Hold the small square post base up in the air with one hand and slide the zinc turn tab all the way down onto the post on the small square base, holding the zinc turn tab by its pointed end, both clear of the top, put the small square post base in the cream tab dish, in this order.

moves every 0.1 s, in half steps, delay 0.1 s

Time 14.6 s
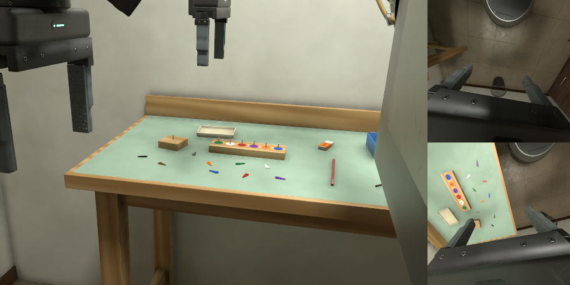C519 R499528456500600500474500403110e560439455 L460535345500600500474500403110e480431291

hold
R499502504500496500500 L502500507503500497500
R495504513500490500466 L506500519508498494470
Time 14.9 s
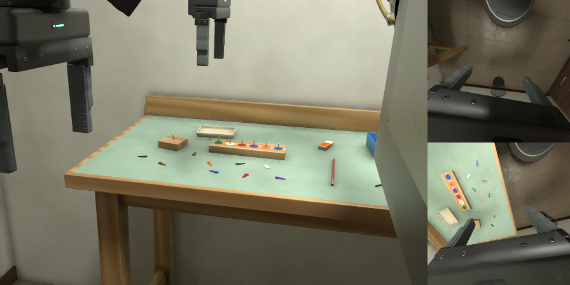C519 R499528456500600500475500403110e559439455 L460535345500600500474501403110e480431291

R486510529500480500500 L514500545519494488500
R477514547500466500500 L523502574531490479500
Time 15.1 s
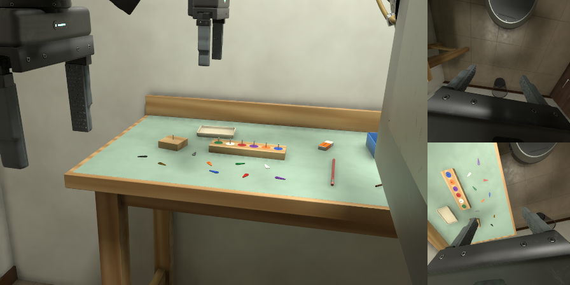C519 R498529458500600500480500402081e558440455 L461535348504600506475506403081e478432290

R466522567500452500500 L533502607544482465500
R460528585500438500500 L540498633557472452500
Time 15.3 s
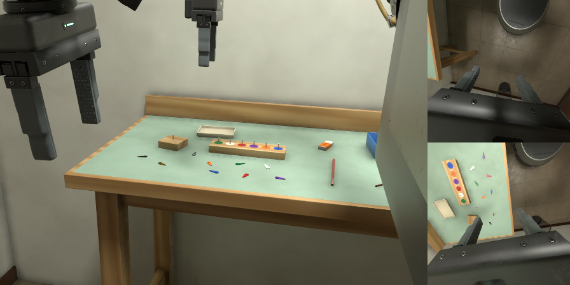C519 R495531464500600499495499400076e555441455 L465536358513597519482521404080e471437287

R454532596502430501500 L543494649562460439500
R452532602502426501500 L545490657562450426500
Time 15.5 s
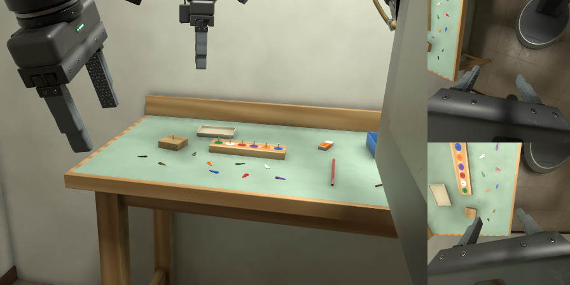C519 R491534473500600499518499402076e549442455 L469535372527587540499542409080e461448284

R451534604502426501500 L544486659559442417500
R451534604502426501500 L543484657555438409500e432696506
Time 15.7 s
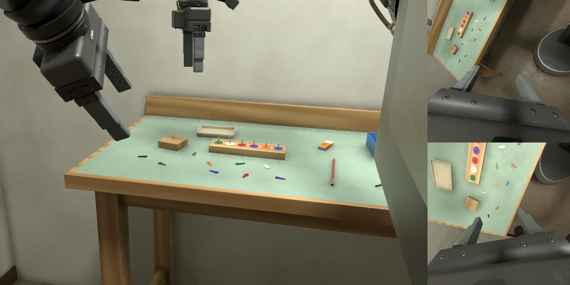C519 R487537483500600499542499409076e541445454 L473534387539569561528554421080e452465283

R453534604502426501500 L539482656549434401500e459710526
R454532602501426503500 L534482652545430395500e489716545
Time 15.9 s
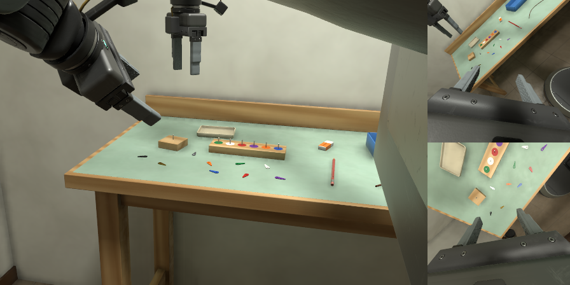C519 R482540493501600500563499422076e532450454 L477533402542544579560551439080e447484285

R457530593501432503500 L527484636538434399500
R464524579502442501500 L520488613529444411500
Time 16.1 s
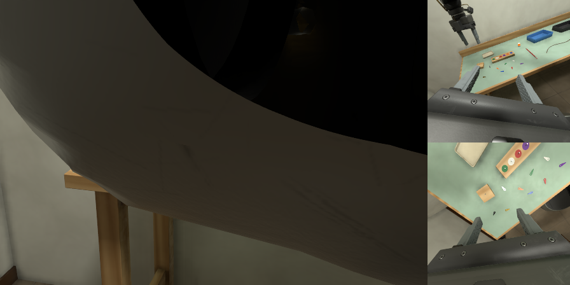C519 R478543503500600499580499439076e524457454 L480531416534520592586532461080e448503291

R475518559502458501500 L516492582522458431500
R482510538502472501500 L511492555514470454500
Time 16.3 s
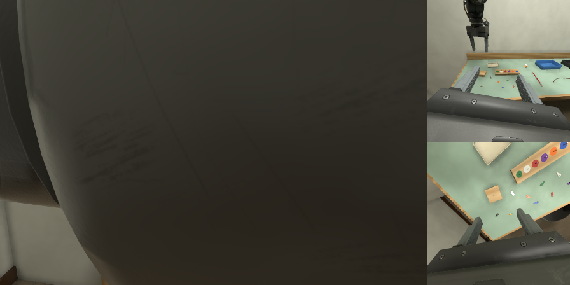C519 R475546509501600500588499453076e518464453 L481530425523506597597511476080e452517296

R492506518501486503500 L505494527509482474500
R496502505
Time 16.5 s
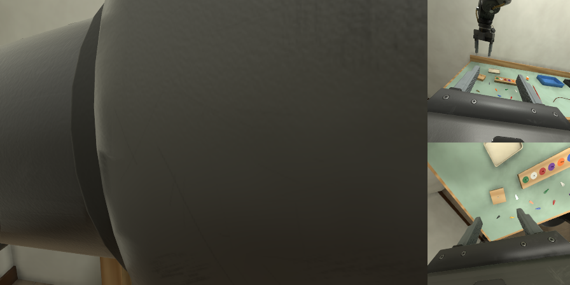C519 R474546512500600500591500459076e517467454 L482530429517501599599501483080e455522299

L502500501
R500498500500500500500
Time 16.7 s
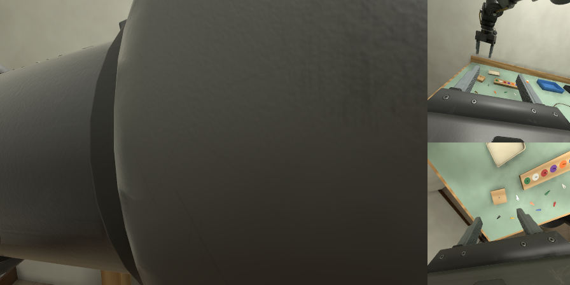C519 R474546512500600500591500459076e517467454 L482530429516500599599500484080e456523299

hold
R500500500
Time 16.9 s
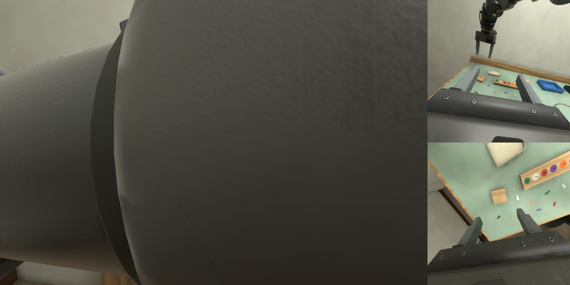C519 R474546512500600500591500459076e517468454 L482530429516500599599500484080e456523299

L500500500
R501508498e501510498 L501506498e497506501
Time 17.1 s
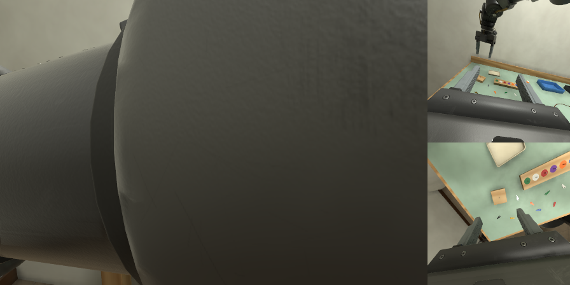C519 R474546512500600500591500459076e517468454 L482530429516500599599500484080e456523299

R501520498e501522498 L501520498e497518501
R500536500e500538500 L500536500e500534500
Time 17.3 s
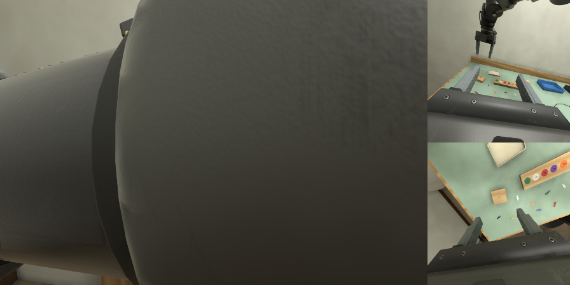C519 R474548512500600500591500459076e517470454 L482532429516500599599500484080e455525299

R497546501e499544502 L499546502e502544501
R500556500e499550502 L500556500e503552499
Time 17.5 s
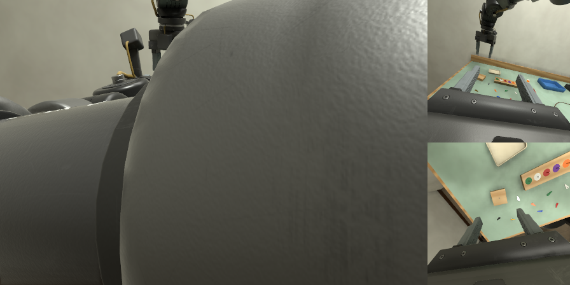C519 R474553512500600500591500459076e517474454 L482536429516500599599500484080e456529299

R501556498e499550502 L501556498e503554499
R501546498e500544500 L501546498e500546500
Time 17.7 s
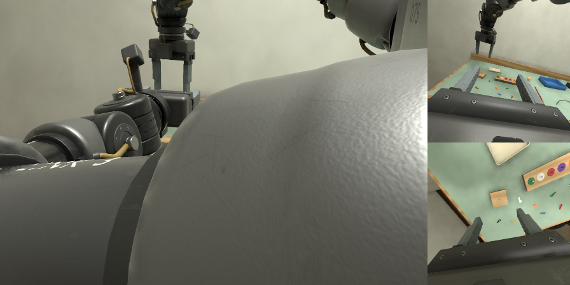C519 R474557512500600500591500459076e517476454 L482540429516500599599500484080e456532299

R500540500e500544500 L498542499e500542500
R500542500e500544500 L500544500e500544500
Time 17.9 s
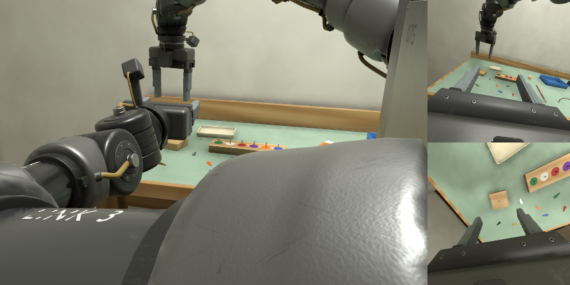C519 R474562512500600500591500459076e517481454 L482545429516500599599500484080e456536299

R500542500e500544500 L500544500e500544500
R500542500e500542500 L500542500e500544500
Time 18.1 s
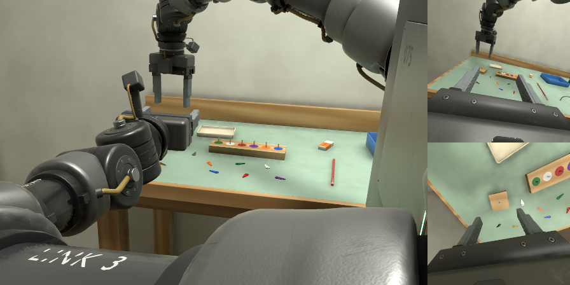C519 R474567512500600500591500459076e517487454 L482550429516500599599500484080e456543299

R501540498e500542500 L501542498e500542500
R501540498e500542500 L501542498e500542500
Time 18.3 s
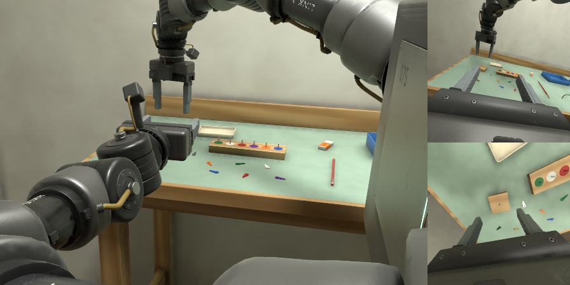C519 R474571512500600500591500459076e517491454 L482554429516500599599500484080e456547299

R500542500e500542500 L501540498e500542500
R500542500e500542500 L500540500e500542500
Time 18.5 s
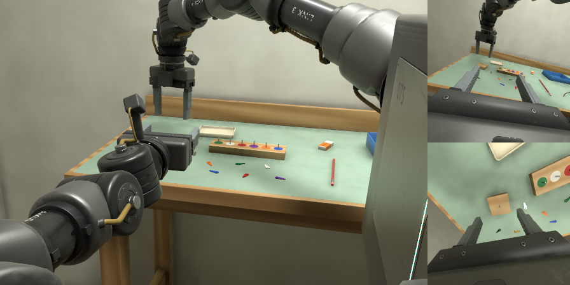C519 R474575512500600500591500459076e517496454 L482558429516500599599500484080e456551299

R500540500e500540500 L500540500e500540500
R501536498e501538498 L500538500e500538500
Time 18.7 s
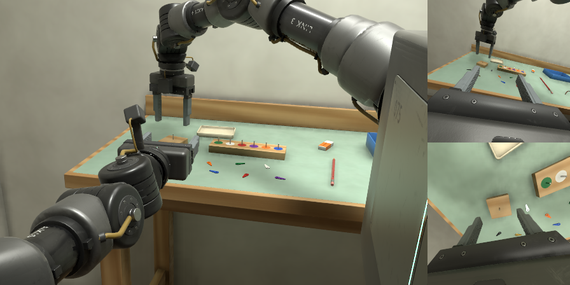C519 R474579512500600500591500459076e517500454 L482562429516500599599500484080e456555299

R501526498e501536496 L500528500e496532501
R500512500 Le496516499
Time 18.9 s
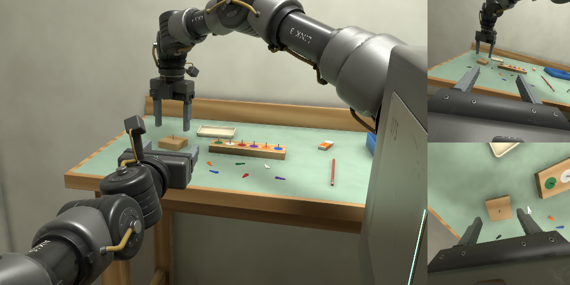C519 R474582512500600500591500459076e517503454 L482566429516500599599500484080e456558299

R500502500 L501502498
hold
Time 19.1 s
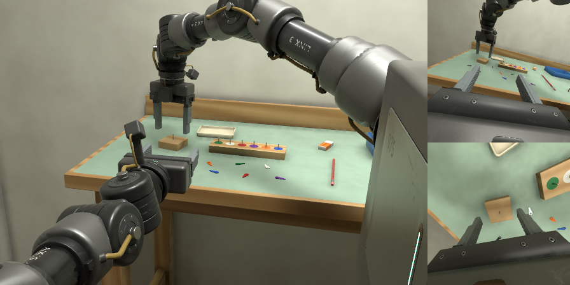C519 R474582512500600500591500459076e517504454 L482566429516500599599500484080e455559299

hold
hold
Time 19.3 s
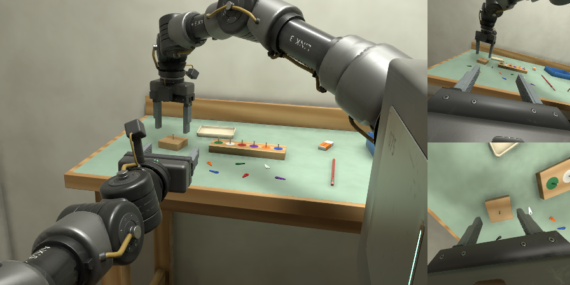C519 R474582512500600500591500459076e517504454 L482566429516500599599500484080e455559299

R500502500
R502506501
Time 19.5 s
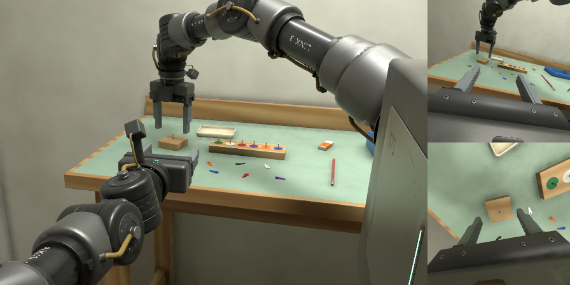C519 R474583512500600500591500459076e517504454 L482566429516500599599500484080e455559299

R503514499
R503526499
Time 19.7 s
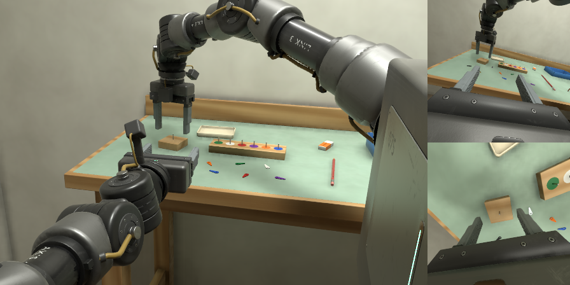C519 R474584512500600500591500459076e517504454 L482566429516500599599500484080e455559299

R503540499
R500544500
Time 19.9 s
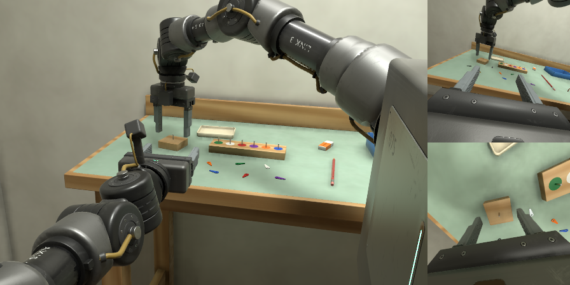C519 R474587512500600500591500459076e517506455 L482566429516500599599500484080e455559299

R500538500
R500526500
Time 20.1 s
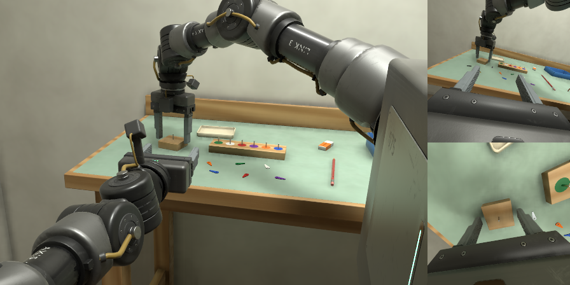C519 R474591512500600500591500459076e517508455 L482566429516500599599500484080e455559299

R501512498
hold
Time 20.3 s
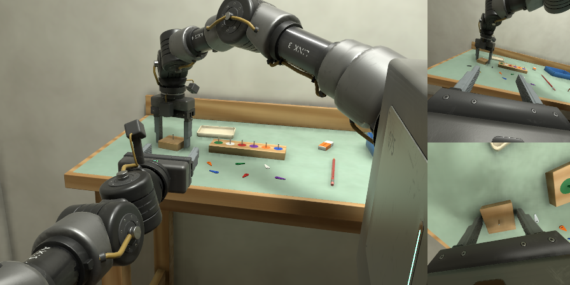C519 R474593512500600500591500459076e517509456 L482566429516500599599500484080e455559299

hold
R500498500500500500471
L500500500
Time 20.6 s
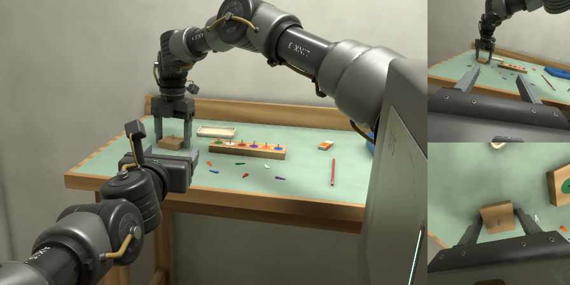C519 R474593512500600500591500459076e517509456 L482566429516500599599500484080e455559299

hold
hold
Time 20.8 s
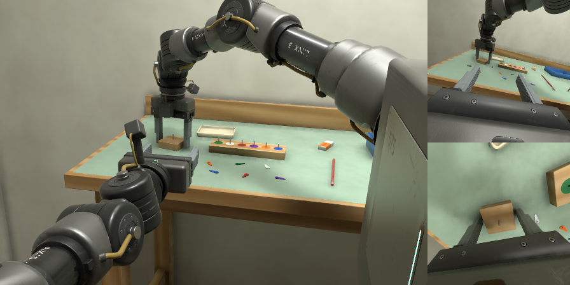C519 R474593512500600500591500459061e517509456 L482566429516500599599500484080e455559299

hold
hold
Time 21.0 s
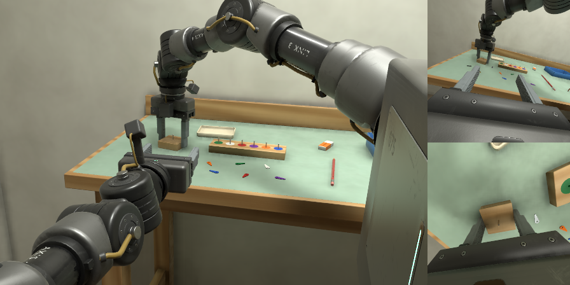C519 R474593512500600500591500459059e517509456 L482566429516500599599500484080e455559299

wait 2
R500486500
R501468498
R501438492500494500500
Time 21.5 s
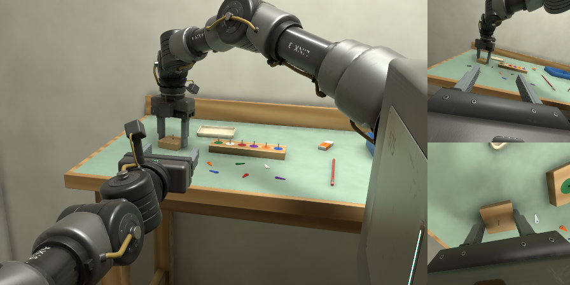C519 R474592512500600500591500459059e517508455 L482566429516500599599500484080e455559299

R503416480500486500500
R506404453500466500500
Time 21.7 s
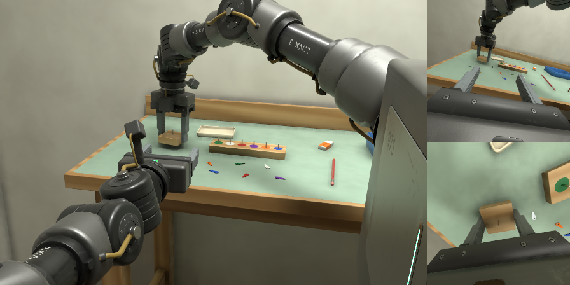C519 R474585511500600500592500461059e518502454 L482566429516500599599500484080e455559299

R513408426500446500500
R518426394500422500500e550390465
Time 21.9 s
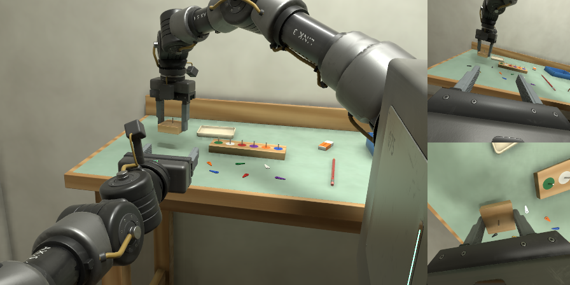C519 R475576506500600500596500473059e521491450 L482566429516500599599500484080e456559299

R521446372501404498500e564402469
R522472357501394498500e564422476
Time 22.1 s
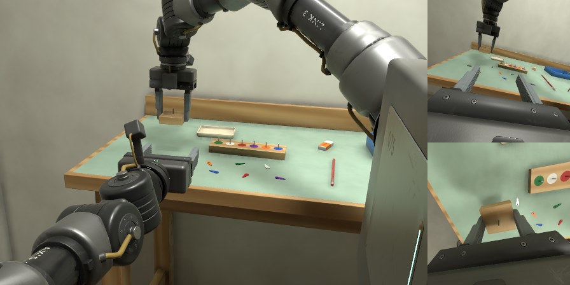C519 R476569495499600500600501500059e528481447 L482566429516500599599500484080e455559299

R524490354499390497500e562442486
R522498351499388497500e560466504
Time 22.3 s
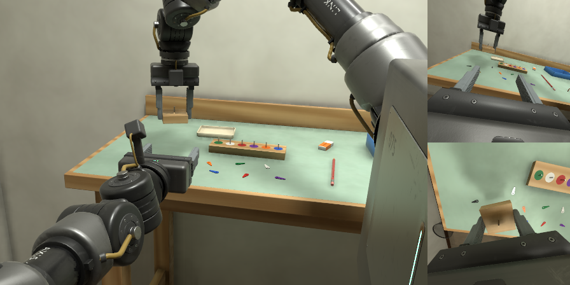C519 R478567482500600501594500535059e534475445 L482566429516500599599500484080e455559299

R522500353498388499500e553490518
R521500361498396499500e541508527
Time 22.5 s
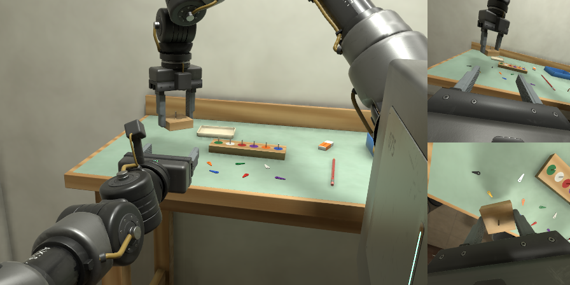C519 R480567467500600501574500567059e540473447 L482566429516500599599500484080e455559299

R521502374498406499500e526520528
R515500402499426497500e511520523 L500498506
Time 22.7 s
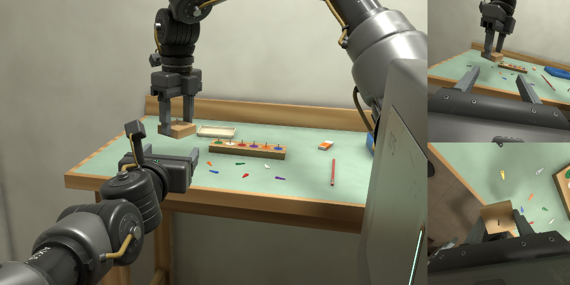C519 R482567454500600501547500588059e543474449 L482566429516500599599500484080e455559299

R511500432499448497500e501518515 L503500516
R504500463498470499500e498516512 L506500542
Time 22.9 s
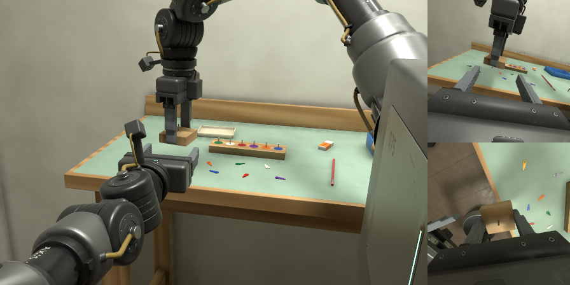C519 R484567445500600501525499597059e543476451 L482566430516500599599500484080e456559300

R501502484e500514511 L512500570
Re499508508 L513500577
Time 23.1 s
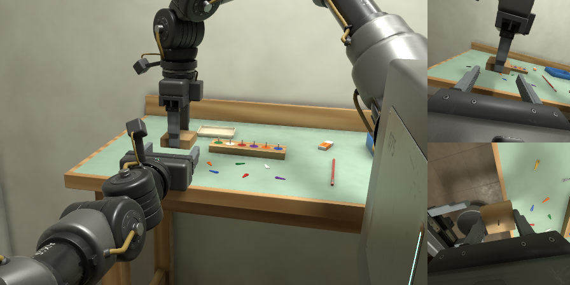C519 R484567442500600500516500599059e543477452 L483566434516500599599500484080e459559306

L511500565
L505498535
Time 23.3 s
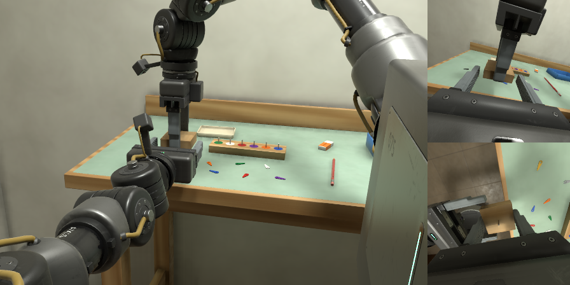C519 R484567442500600500516500599059e543477452 L484566442516500599599500484080e464558312

L502498513
hold
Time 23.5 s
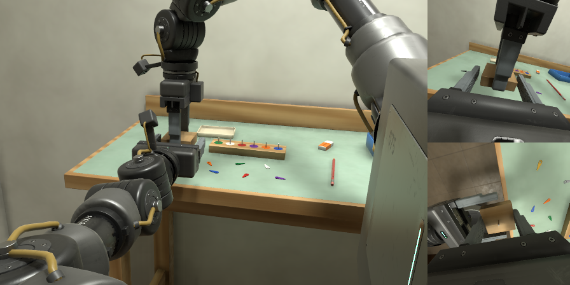C519 R484567442500600500516500599059e543477452 L485566445516500599599500484080e465558314

hold
R500498500
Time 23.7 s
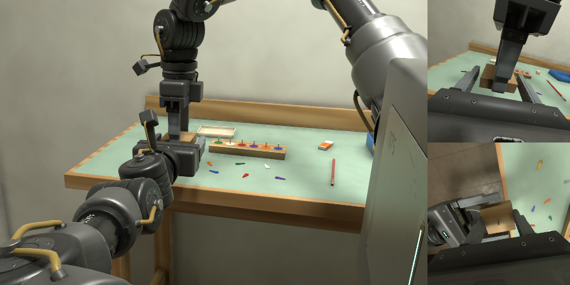C519 R484567442500600500516500599059e543477452 L485566445516500599599500484080e465558314

hold
hold
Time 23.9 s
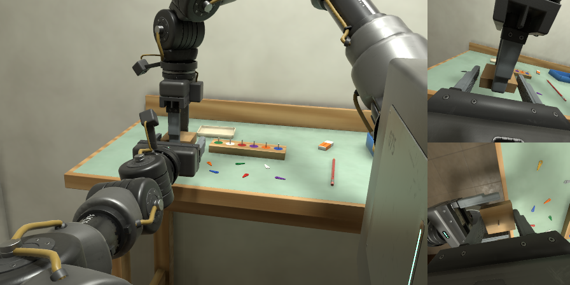C519 R484567442500600500516500599059e543477452 L485566445516500599599500484080e465558314

R501498498
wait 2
L501500498500500500467
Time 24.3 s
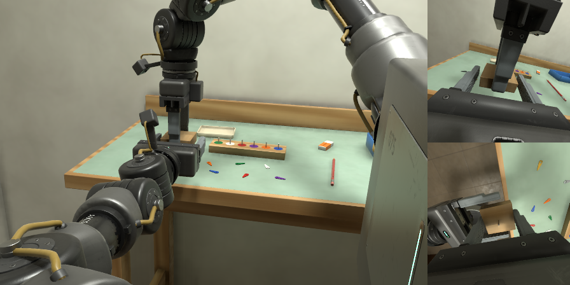C519 R484567442500600500516500599059e543477452 L485566445516500599599500484080e465558314

hold
hold
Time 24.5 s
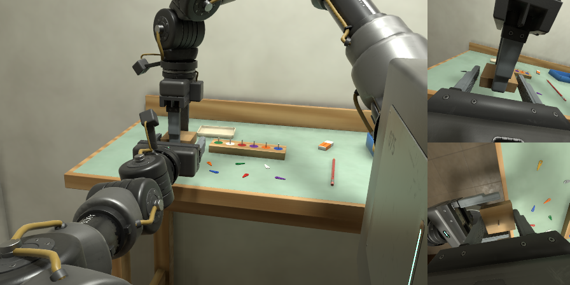C519 R484567442500600500516500599059e543477452 L485566445516500599599500484077e465558314

hold
hold
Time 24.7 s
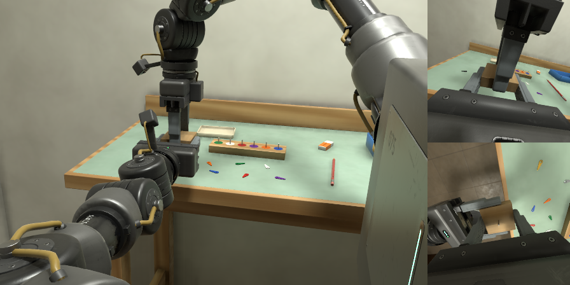C519 R484567442500600500516500599059e543477452 L485566445516500599599500484059e465558314

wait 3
R498498499500500500511
hold
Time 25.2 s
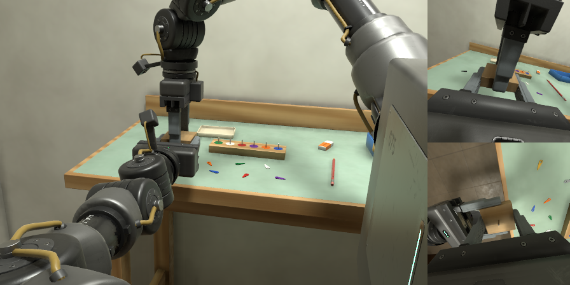C519 R484567442500600500516500599059e543477452 L485566445516500599599500484059e465558314

hold
L498498499
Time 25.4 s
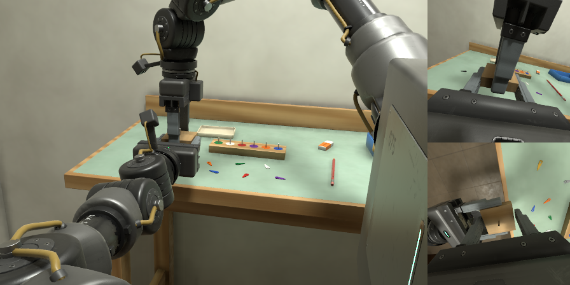C519 R484567442500600500516500599070e543477452 L485566445516500599599500484059e465558314

R500490500
R502474501
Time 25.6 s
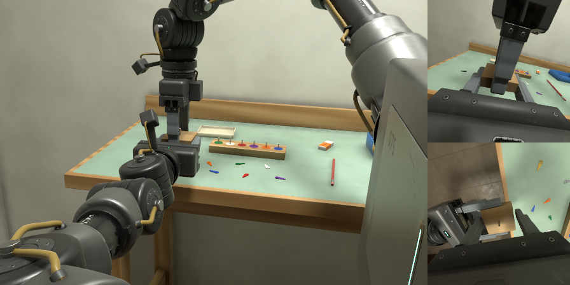C519 R484567442500600500516500599070e543477452 L485566445516500599599500484059e465558314

R502456501
R501446503500498500500
